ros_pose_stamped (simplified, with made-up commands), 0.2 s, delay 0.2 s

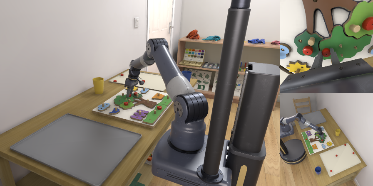R 564 -416 868, 24 -1 -97, 5 100 0, 27. Base. Camera -75 774 1449, 39 -83 -39, -90 -43 1
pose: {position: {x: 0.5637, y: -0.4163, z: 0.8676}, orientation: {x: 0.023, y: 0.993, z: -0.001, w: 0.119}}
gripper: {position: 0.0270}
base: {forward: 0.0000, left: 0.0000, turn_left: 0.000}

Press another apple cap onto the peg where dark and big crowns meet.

pose: {position: {x: 0.5647, y: -0.4159, z: 0.8669}, orientation: {x: 0.023, y: 0.993, z: -0.001, w: 0.119}}
gripper: {position: 0.0420}
base: {forward: 0.0000, left: 0.0001, turn_left: 0.000}
